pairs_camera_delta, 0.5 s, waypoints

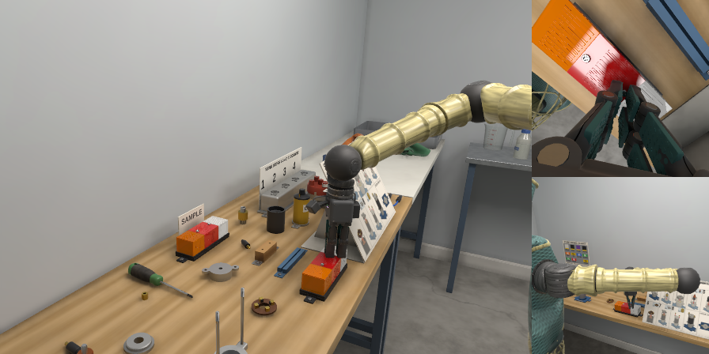R 178 186 1074, -3 95 31, -1 -31 95, 8. Camera 1435, 3 -95 -31

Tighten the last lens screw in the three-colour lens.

position x=-5 y=+7 z=-10 rotation rx=-1.8 ry=+54.8 rz=+17.6 grip=-3
